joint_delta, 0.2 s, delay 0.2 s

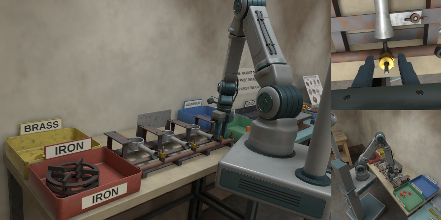R joints 37 31 -9 136 19 14 -45, 301 -245 42, 0 -1 -100, -31 -95 1, 38. Torso joints 574. Base. Camera -29 960 470, 44 -86 -26, -87 -48 9

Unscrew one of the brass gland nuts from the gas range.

R473499494496503505520500 B500500499
